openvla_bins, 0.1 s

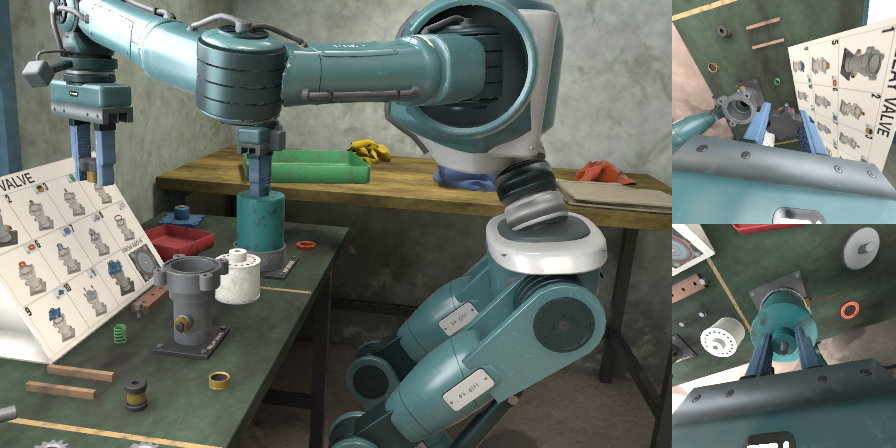R -146 -68 1232, -4 96 27, 30 -24 92, 31. L -324 -67 859, -5 96 26, -82 -19 54, 37. Base. Camera 1057, 5 -96 -26

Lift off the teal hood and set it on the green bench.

128 123 126 128 128 128 0 128 128 128 128 128 128 75 128 128 128
